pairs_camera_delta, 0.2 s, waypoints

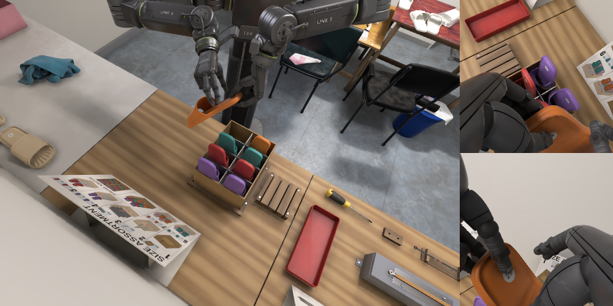R -26 -161 655, 33 83 45, -27 54 -80, 81, tips 13 -10 103, 20 85 106, 5 89 105, -8 34 55, -18 33 50. L 14 -148 649, -80 32 51, -53 -78 -33, 8, tips 13 -29 104, 20 -49 106, 5 -50 105, -8 -35 47, -18 -35 43. Base. Camera 1690, 11 -51 -86

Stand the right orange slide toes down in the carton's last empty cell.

R: position x=-10 y=-71 z=-73 rotation rx=+0.1 ry=-0.2 rz=+0.0 thumb thumb_x=+0 thumb_y=+0 thumb_z=+0 index index_x=+0 index_y=+3 index_z=-1 middle middle_x=+0 middle_y=+0 middle_z=+0 ring ring_x=+0 ring_y=-1 ring_z=+0 little little_x=+0 little_y=-1 little_z=-1 | L: position x=+14 y=+5 z=+19 rotation rx=-6.0 ry=+9.5 rz=+6.6 grip=-8 thumb thumb_x=+1 thumb_y=-13 thumb_z=-5 index index_x=-1 index_y=+7 index_z=-2 middle middle_x=+0 middle_y=+5 middle_z=-2 ring ring_x=+0 ring_y=+1 ring_z=+0 little little_x=+0 little_y=+0 little_z=+0 | base forward=+0 left=+0 turn_left=+0.0
